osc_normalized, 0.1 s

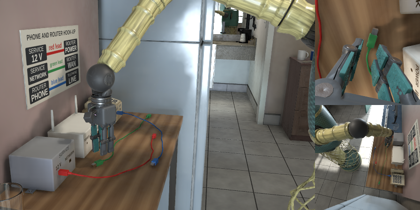R 810 -148 61, -1 -2 -100, 72 -69 1, 27. Base. Camera 703 844 490, -7 -96 -28, -100 6 2

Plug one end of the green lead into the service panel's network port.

[0.003, -0.001, -0.002, 0.000, 0.000, 0.000, 0.52, 0.000, 0.000, 0.000]
